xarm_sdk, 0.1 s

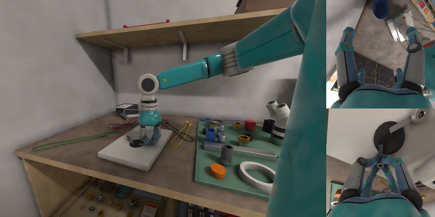R 446 -348 36, 1 -2 -100, 15 -99 2, 11, tips 0 -13 123, 12 0 123, 0 12 123, -12 0 123. L 373 303 397, -5 0 -100, 28 -96 -2, 126, tips 0 73 123, 73 0 123, 0 -73 123, -73 0 123. Base. Head -49 14. Camera 138 -70 269, 64 -73 -25, -75 -66 0
right.set_servo_cartesian([446.5, -348.0, 35.8, 178.8, -0.6, 8.7])
right.set_gripper_position(75)
right.move_thumb(0.0, -13.0, 123.1)
right.move_index(12.1, 0.0, 123.5)
right.move_middle(0.0, 11.6, 122.8)
right.move_ring(-12.3, 0.0, 123.3)
left.set_servo_cartesian([373.1, 303.0, 397.2, -179.0, 2.5, 16.0])
left.set_gripper_position(850)
left.move_thumb(0.0, 72.7, 123.1)
left.move_index(72.8, 0.0, 123.1)
left.move_middle(0.0, -72.8, 123.1)
left.move_ring(-72.8, 0.0, 123.1)
base.move(0.0, 0.0, 0.0)
head.move(-48.8, 14.3)

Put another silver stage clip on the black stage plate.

right.set_servo_cartesian([446.5, -348.5, 34.9, 178.8, -0.6, 8.6])
right.set_gripper_position(0)
right.move_thumb(0.0, -12.0, 123.1)
right.move_index(12.1, 0.0, 124.4)
right.move_middle(0.0, 11.6, 123.8)
right.move_ring(-11.4, 0.0, 123.3)
left.set_servo_cartesian([373.3, 302.8, 397.2, -179.0, 2.5, 16.0])
base.move(0.1, -0.1, 0.0)
head.move(-48.6, 14.4)
